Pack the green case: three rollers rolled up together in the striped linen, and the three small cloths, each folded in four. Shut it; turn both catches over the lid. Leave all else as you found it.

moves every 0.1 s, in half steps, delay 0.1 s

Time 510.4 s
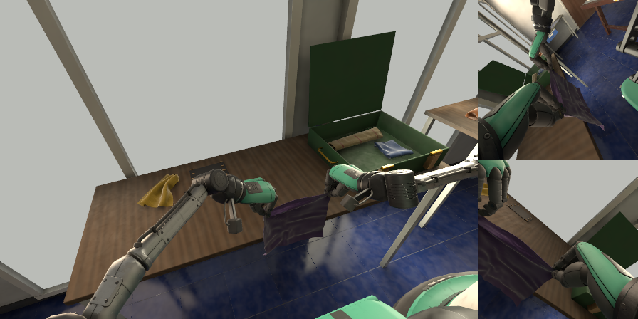C539 R556627362489596525462472588000t516543624i522551626m503547624r487547621l472549609e655591348 L508626347509598518406515468000t513456624i523451625m503449627r488453621l472451609e450575257

R502500501
R499500506 L495500504
R498500512 L494502510
R496500516 L493502517
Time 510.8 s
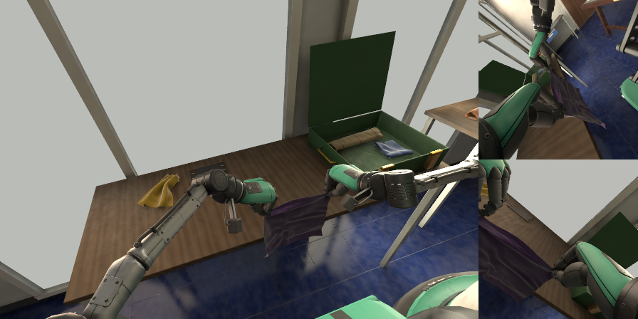C539 R556628363489596525462472588000t516543624i522551626m503547624r487547621l472549609e655592348 L508626348509598518406515468000t513456624i523451625m503449627r488453621l472451609e450575257

R496502519 L492502518
R495502520e498492503 L492502518
R495502520 L492502518
R494500522 L491502520
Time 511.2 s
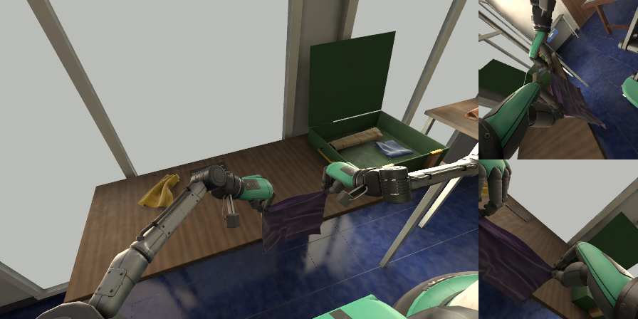C539 R555628367489596525462473588000t516543624i522551626m503547624r487547621l472549609e654591349 L507627352509598518406515468000t513456624i523451625m503449627r488453621l472451609e450575261

R493500524 L489502524
R494502527 L490502526e504494521
R494502527 L489502528
R492504530 L488504530
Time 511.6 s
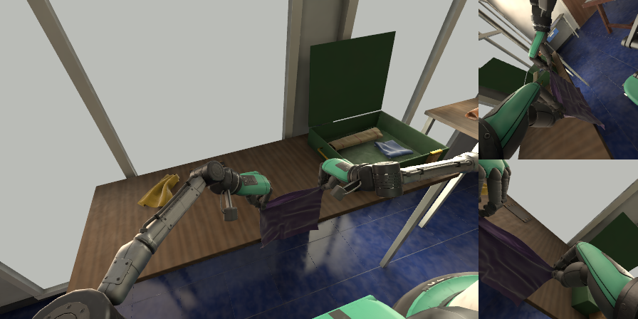C539 R553629371489596525462473588000t516543624i522551626m503547624r487547621l472549609e653591349 L505627356509598518406515468000t513456624i523451625m503449627r488453621l472451609e451575265

R491508532 L488508530
R490510533 L487510531
R491510536 L487512534
R491508536 L486512536
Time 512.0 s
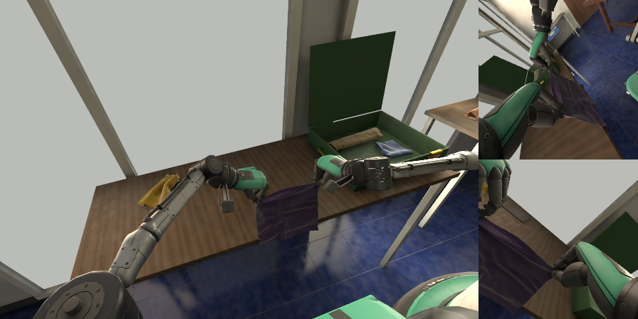C539 R551630377489596525462473588000t516543624i522551626m503547624r487547621l472549609e652591349 L503629362509598518406515468000t513456624i523451625m503449627r488453621l472451609e452576269

R491510536 L486510536
R490510538 L485512535
R490512538e488498505 L485512535
R490512538e488498505 L485514538
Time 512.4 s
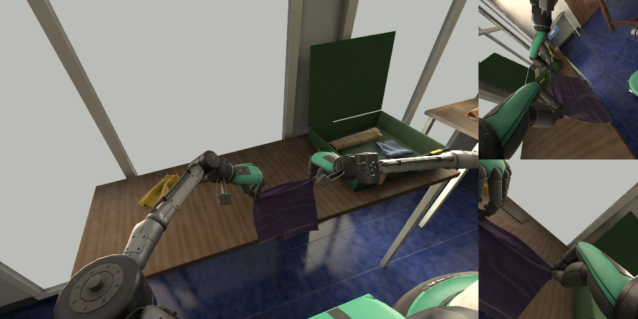C539 R549633385489596525462473588000t516543624i522551626m503547624r487547621l472549609e650592350 L501631370509598518406515468000t513456624i523451625m503449627r488453621l472451609e455578277

R489514540e488500505 L485516538
R489514540 L485516538
R490516538 L485516538e519504536
R491516536 L484516537
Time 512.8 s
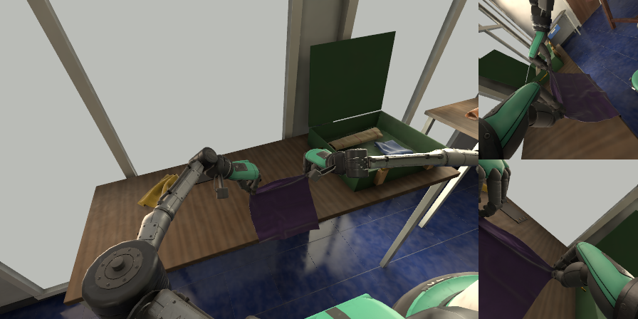C539 R546636392489596525462473588000t516543624i522551626m503547624r487547621l472549609e647592351 L498634378509598518406515468000t513456624i523451625m503449627r488453621l472451609e459580284

R491516536 L486516533
R492516534 L487518531
R493518533 L488518530
R493518528 L489518528
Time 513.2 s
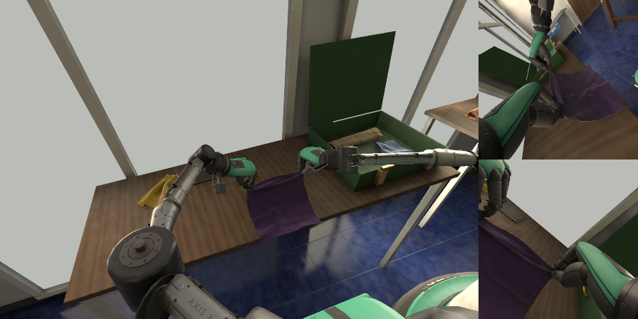C539 R544639398489596525462473588000t516543624i522551626m503547624r487547621l472549609e644593352 L496637384509598518406515468000t513456624i523451625m503449627r488453621l472451609e462581289

R493518528 L489518528
R494516527 L488518525
R495518525 L489518524
R496518519 L490518517
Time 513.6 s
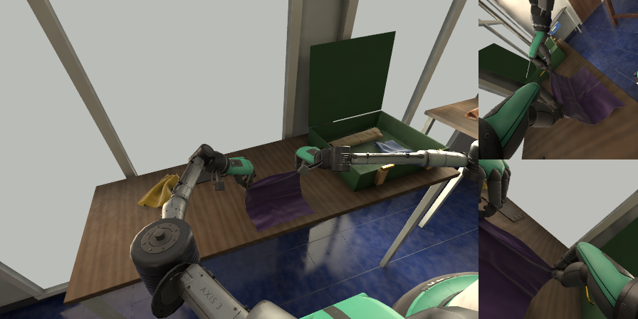C539 R542643405489596525462473588000t516543624i522551626m503547624r487547621l472549609e640595352 L494641390510598518406515468000t513456624i523451625m503448627r488453621l472451609e468585296

R500518512 L494518510
R501518505e498500499 L496518502
R501516503 L496516502
R500514504 L495514501
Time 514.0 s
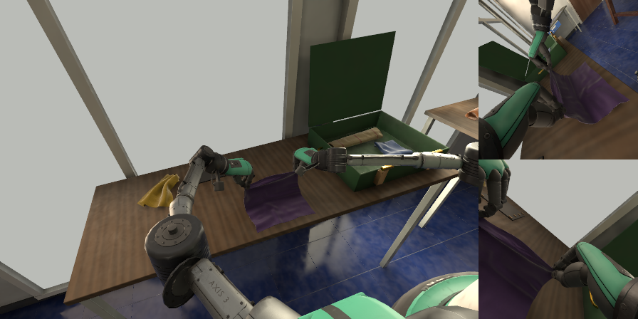C539 R542647407489596525462473588000t516543624i522551626m503547624r487547621l472549609e639596352 L494645392509598518406515468000t513456624i523451625m503448627r488453621l472451609e470586298

R500516504 L495516501
R501516505 L496514502
R502514504 L496514502
R503512502 L496512502
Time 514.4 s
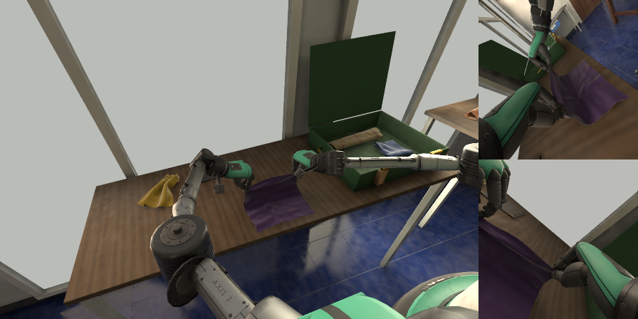C539 R541649408489596525462472588000t516543624i522551626m503547624r487547621l472549609e638597351 L493648393509598518406515468000t513456624i523451625m503449627r488453621l472451609e472588299

R503510502 L497510501
L497506501
R502502501
R502500501
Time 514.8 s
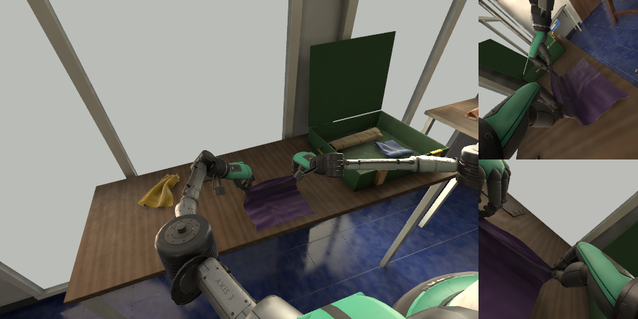C539 R541651408489596525462473588000t516543624i522551626m503547624r487547621l472549609e638598351 L493650393509598518406515468000t513456624i523451625m503449627r488453621l472451609e472589299

hold
hold
R505498496 L499498495
R505498491502500501500 L499498490
R506498490 L499498486
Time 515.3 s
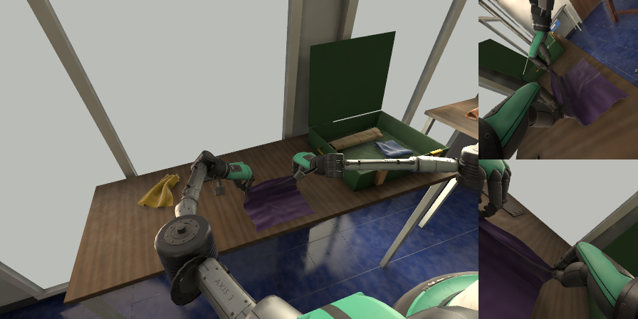C539 R541651407489596526462472588000t516543624i522551626m503547624r487547621l472549609e639598351 L494650392509598518406515468000t513456624i523451625m503449627r488453621l472451609e471589298

R507498488 L500498484
R506498485502502501500 L503498483e482490483
R507498483 L501498482
R508498482502500501500 L502498480
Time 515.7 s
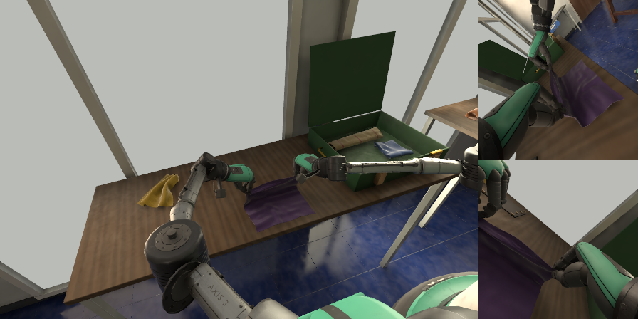C539 R542651404488596527463471588000t516543624i522551626m503547624r487547621l472549609e640598351 L494649389509598518406515468000t513456624i523451625m503449627r488453621l472451609e468587295

R508498482503500499500 L502498480
R509500480503500499500 L503498479
R510502478503500502500 L504500477502500501500
R512506475503500502500 L504504472503500502500
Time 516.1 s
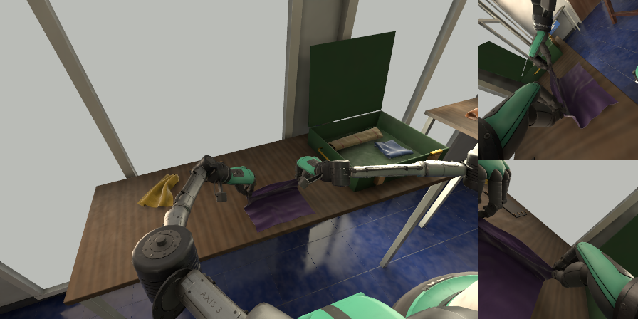C539 R543651400488595529462469587000t516543624i522551626m503547624r487547621l472549609e643599350 L496649386509598519406515468000t513456624i523451625m503449627r488453621l472451609e465587291

R511510472506500501500e515504495 L506510469503498502500
R512512470506500501500 L507512467506498501500
R512512470505500503500 L507512467506500501500
R513514469505502503500 L507512467505500503500
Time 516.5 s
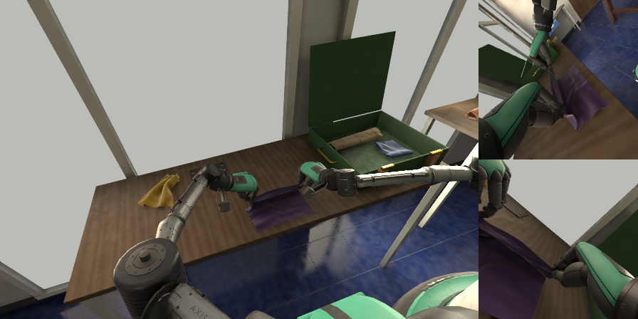C539 R545652395486594532463465586000t516543624i522551626m503547624r487547621l472549609e645600349 L497651380508597522406515468000t513456624i523451625m503449627r488453621l472451609e461587286

R512514470506502501500 L507512467505500503500
R511518472506500501500 L508518470505500503500
R512520475506500501500 L506520473506500501500e487500474
R511524476505500503500 L505522475506500501500e490500478
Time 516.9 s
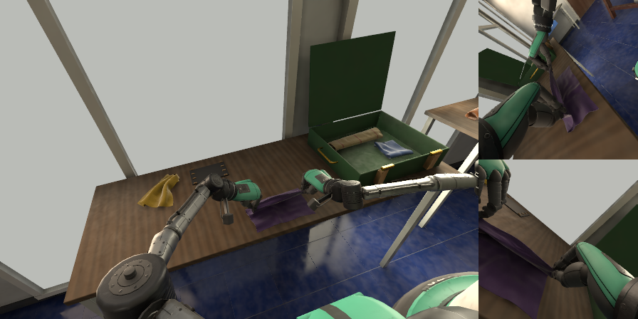C539 R547656389485592536464461585000t516543624i522551626m503547624r487547621l472549609e648604346 L499655374506596526406514469000t513456624i523451625m503449627r488453621l472451609e458587279

R510524478505500503500 L505522475506500501500
R510522478505500503500 L505522475505498503500
R510520478506500501500 L504522477505498503500
R508518482506500501500 L502518480505500503500
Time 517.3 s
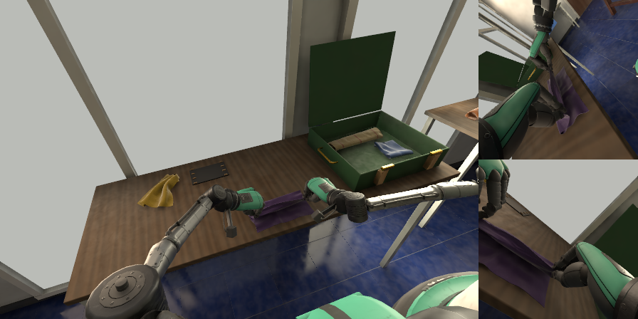C539 R549660384483590539464457583000t516543624i522551626m503547624r487547621l472549609e650607344 L501659370505595530406514469000t513456624i523451625m503448627r488453621l472451609e456588275

R508516486 L502514485
R508514491502502501500 L502510488503500502500
R507512492502502501500 L499510490
R504510493503500502500 L499510490
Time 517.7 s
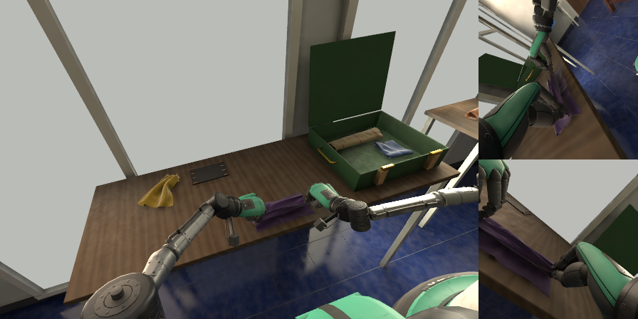C539 R550663382482589541465455582000t516543624i522551626m503547624r487547621l472549609e650609343 L501662368504595532406514470000t513456624i523451625m503448627r488453621l472451609e455589273

R504508493e502500501 L498508492502500501500
R506508494 L500508493
R505508496 L500508493504498500500
R505508496502500501500 L499506495
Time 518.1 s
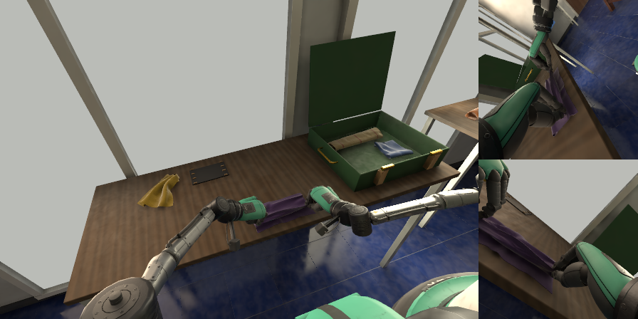C539 R550665381482589542465454582000t516543624i522551626m503547624r487547621l472549609e650609343 L502663366504594533406514470000t513456624i523451625m503448627r488453621l472451609e455590272

R505506496 L499504495502500501500
L498502496
hold
R502500501
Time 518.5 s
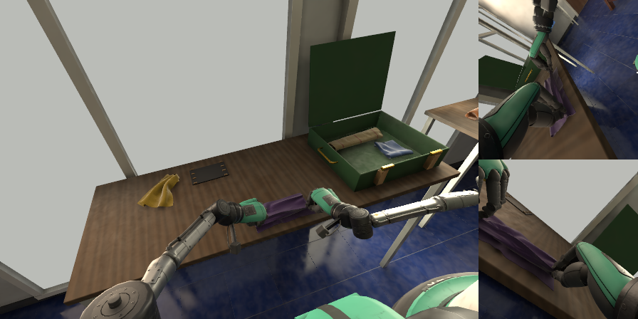C539 R550666380481588543465453581000t516543624i522551626m503547624r487547621l472549609e651610342 L502664366504594534405515471000t513456624i523451625m503448627r488453621l472451609e455590271

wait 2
Rt502524489i497485494m501497498r500503501l500502501 Lt505476489i496514494m502509495r500498501l500498500
Rt501505497i499503500m500510501r499512501l498510502 L496498500t503493496i498498500m501498498r499491501l498491501
Rt500482500i501518500m500524501r499523502l499521501 Lt502512500i498486501m501490498r499479502l499481501
Rt501474500i502523500m500529502r500522500l500523500 Lt501519501i497483501m500485499r500485500l500480500
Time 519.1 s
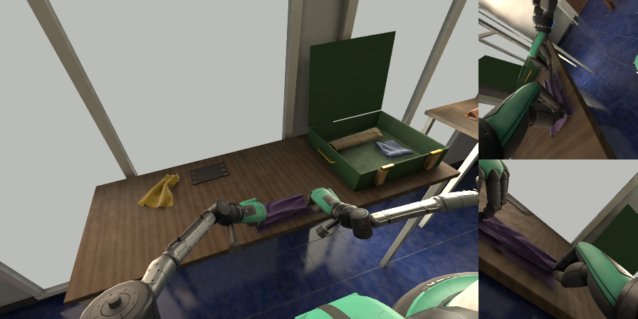C539 R550666380481588543465453581001t515540624i520557627m503557625r486559623l470560611e651610342 L502664366504594534406514471000t513457623i523447626m504444626r487443623l471442610e455590271

Rt500474500i501521498m501520500r501519499l502518498 Lt503522501i498481498m500486499r501492499
Rt500487500r501509499l502510498 Lt500512500i499488499r501494499l501494499
Ri500504499r501505499l501505499 Lt500503500i499495500m500497500
hold
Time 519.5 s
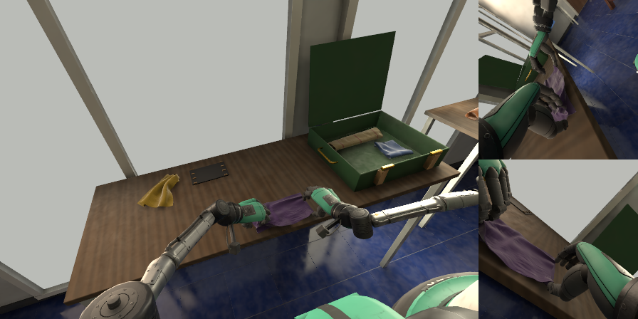C539 R550666380481588543465453581045t515516624i521577625m504577625r487577622l472578609e651610342 L501664366504594534406514470032t515477624i521429625m504430625r488431622l472428609e455590271

Lt500499500i500501500
hold
R500498500
L498498499
L497498501
R500498500 L496498500
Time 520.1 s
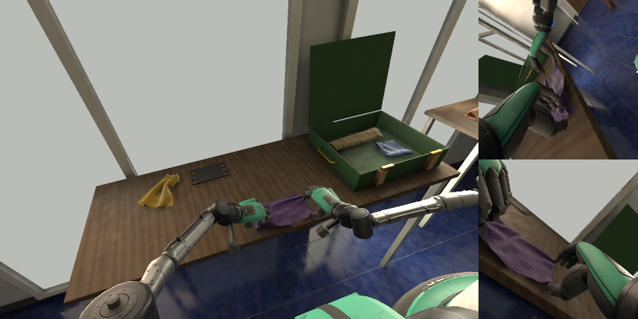C539 R550665380481588543465453581045t515516624i521577625m504577625r488577621l472579609e651610342 L501664366504594534406514470030t515476624i521431625m504430625r488430622l472428609e455590271

L497498501
R500496500 L496498500
hold
L498498499
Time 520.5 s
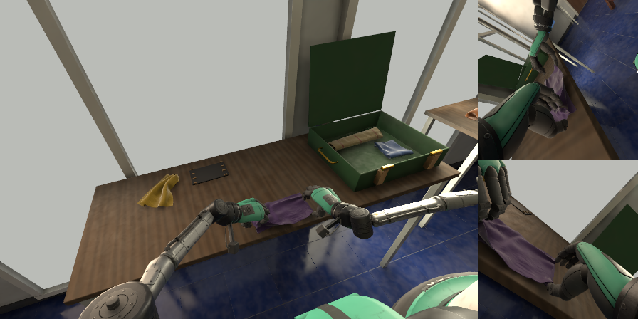C539 R550665380481588543465453581045t515516624i521577625m504577625r488577621l472579609e651610342 L500664366504594534406514470030t515476624i521431625m504430625r488430622l472428609e454590270

L498498499
R501498498
hold
hold
hold
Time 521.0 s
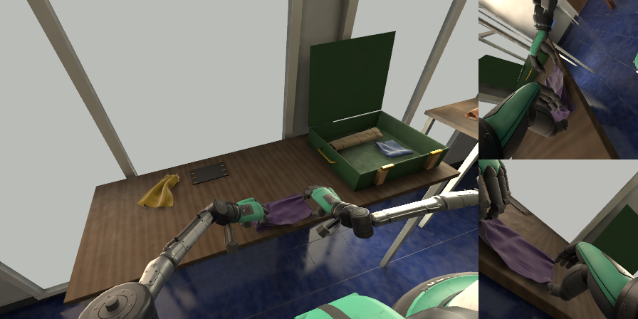C539 R550665380481588543465453581045t515516624i521577625m504577625r488577621l472579609e651610342 L500663366504594534406514470030t515476624i521431625m504430625r488430622l472428609e454590270

R500494500t500495500i500506500m500506500r500506500l500506500 L496492500t500506500i500494500m500495500r500495500l500494500
R500490500t500489500i500511500m500511500r500511500l500511500 L494484499t500510500i500490500m500490500r500490500l500490500
R502482501t500485500i500515500m500516500r500515500l500514498 L488476500
R502478501t500485500i500514500m500514500r500514500l500511497 L485472498500498500500
R502474501l500507497 L479468500498494496500m500499500e494482490
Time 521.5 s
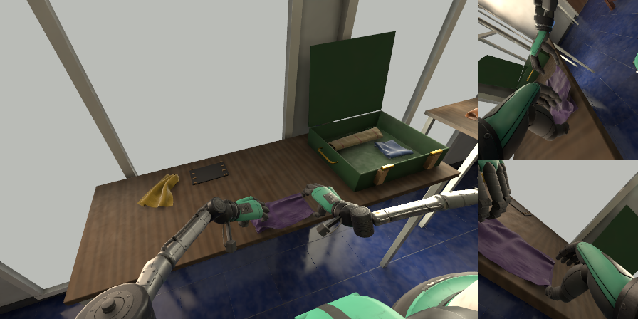C539 R550663380481588543465453581067t515506624i521588625m504588625r488588622l472591609e651609343 L499661365504594534406514471047t515484624i521422625m504422625r488421622l472419610e454589269

R502474501497496498500 L477470500497490494500e494482490
R499472502494492494500t500499500 L474472501492484491500
R497474505489488491500 L470478499489478487500
R494476506486486492500 L468478503488472484500
